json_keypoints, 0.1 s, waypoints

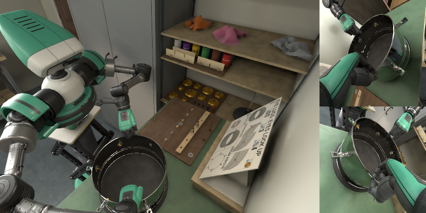R 492 -321 141, 13 6 -99, -44 90 -1, 0, tips 17 39 106, 19 53 108, 6 45 63, -10 42 56, -22 42 51. L 354 -48 158, 16 7 -98, -44 90 0, 0, tips 15 -42 124, 16 -54 125, 6 -45 63, -10 -43 56, -22 -42 51. Base. Camera 652 -504 833, -22 70 -68, 95 30 0
{"right": {"points": [476.1, -327.6, 259.4, 496.4, -329.6, 140.8, 487.5, -311.7, 140.6], "thumb": [17.0, 38.6, 106.2], "index": [19.0, 52.5, 108.1], "middle": [6.5, 44.6, 62.8], "ring": [-10.4, 42.3, 56.1], "little": [-21.9, 41.9, 51.1]}, "left": {"points": [335.1, -56.8, 276.0, 349.9, -38.9, 157.8, 358.7, -56.9, 157.9], "thumb": [15.4, -42.2, 124.1], "index": [16.3, -54.5, 125.2], "middle": [6.5, -44.8, 62.6], "ring": [-10.4, -43.1, 55.5], "little": [-22.2, -42.1, 50.6]}, "base": [0.0, 0.0, 0.000]}

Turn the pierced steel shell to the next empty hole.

{"right": {"points": [475.2, -329.4, 256.1, 495.1, -332.6, 137.4, 486.4, -314.6, 137.1], "thumb": [17.1, 35.2, 106.5], "index": [18.9, 56.6, 108.5], "ring": [-10.6, 42.4, 55.9], "little": [-21.3, 41.3, 51.2]}, "left": {"points": [333.6, -57.5, 277.6, 348.5, -39.3, 159.5, 357.1, -57.3, 159.5], "thumb": [15.3, -38.6, 123.8], "index": [15.6, -57.3, 124.6], "middle": [6.5, -44.8, 62.4], "ring": [-10.6, -43.3, 55.5], "little": [-21.6, -41.2, 51.2]}}
